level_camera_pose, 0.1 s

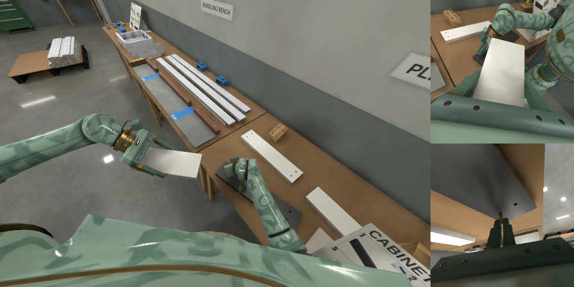R 74 626 340, -19 83 53, -93 2 -37, 6. L -164 422 247, 76 64 -12, -15 0 -99, 90. Base. Head 9 53. Camera 672, 0 79 61, 100 0 0
R518656335481583553407502463006 L459606312576564488485500401090 B500500500 E500500

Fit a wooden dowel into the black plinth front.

R518657335481583552407502463000 L459605312576564488485500401079
